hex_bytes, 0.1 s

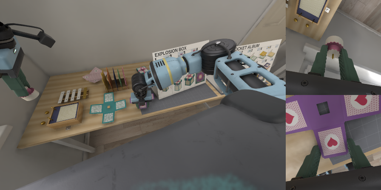R 0 524 312, 9 100 1, 99 -9 10, 51. L -338 201 177, -30 94 -17, 51 0 -86, 23. Base. Head -22 53. Camera 1365, 0 80 61, 100 0 0

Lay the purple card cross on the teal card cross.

8057F47EE7507FB801919800800800800800800D10800800800800800
